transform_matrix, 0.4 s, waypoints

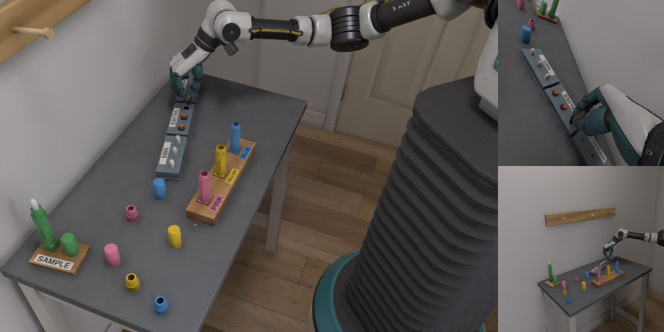R 512 -545 79, 0 -1 -100, 100 1 0, 3, tips 16 37 125, 24 54 126, 7 55 126, -10 41 61, -21 40 55. Base. Camera 817 430 833, -32 -63 -71, -91 41 5
matrix: -0.007 1.000 -0.003 0.512 1.000 0.007 -0.006 -0.545 -0.006 -0.003 -1.000 0.079; gripper: 0.003; thumb: 0.016 0.037 0.125; index: 0.024 0.054 0.126; middle: 0.007 0.055 0.126; ring: -0.010 0.041 0.061; little: -0.021 0.040 0.055
base: 0.000 0.000 0.000

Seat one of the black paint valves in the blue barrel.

matrix: -0.008 1.000 -0.004 0.490 1.000 0.008 -0.004 -0.468 -0.004 -0.004 -1.000 0.122; gripper: 0.000; thumb: 0.016 0.043 0.122; index: 0.023 0.050 0.125; middle: 0.006 0.051 0.124; little: -0.021 0.040 0.054
